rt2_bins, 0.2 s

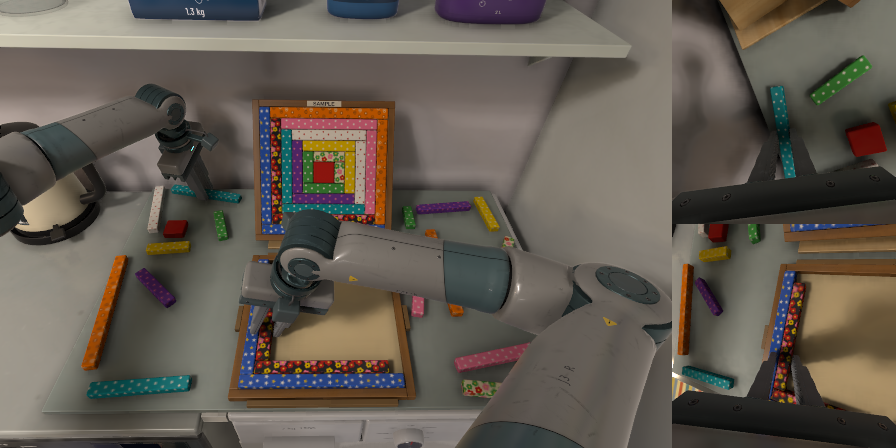R 490 -142 894, 13 32 -94, 6 -95 -32, 29. L 870 54 884, 25 -6 -97, -95 20 -25, 21. Base. Camera 129 -243 1492, 72 -2 -70, -1 -100 2

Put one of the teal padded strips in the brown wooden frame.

0 128 124 140 128 128 124 198 124 128 140 128 128 128 236 128 128 128
